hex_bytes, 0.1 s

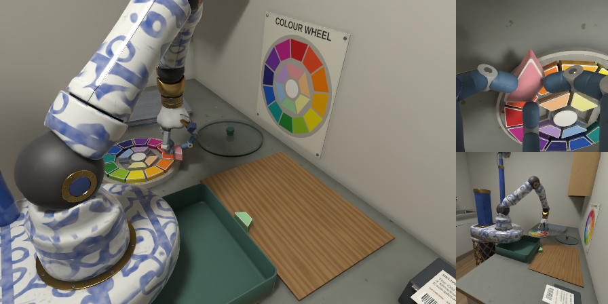R -144 521 775, -1 100 -2, -98 -2 -21, 28, tips 0 -24 132, 19 10 133, -19 10 132. Base. Camera 614, 2 56 83, 100 -3 0

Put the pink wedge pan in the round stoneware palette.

7178A18418047FA6E3E74800800800800800800800800800800800800
